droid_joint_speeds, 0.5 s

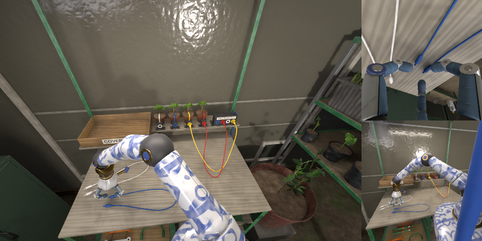R joints -34 56 26 78 -18 48 -125, 395 460 57, -9 12 -99, -99 -11 8, 40, tips 0 -28 132, 25 14 132, -24 14 132. Torso joints 578. Base. Camera 26 142 795, 78 -8 -62, -10 -99 0

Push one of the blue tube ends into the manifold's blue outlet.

[-0.01, 0.14, -0.09, 0.05, 0.02, -0.20, -0.02, 0.82, 0.000, 0.010, 0.000, -0.013, -0.006, 0.000, 0.013, -0.007, 0.000, 0.001, 0.000, 0.000, 0.000]
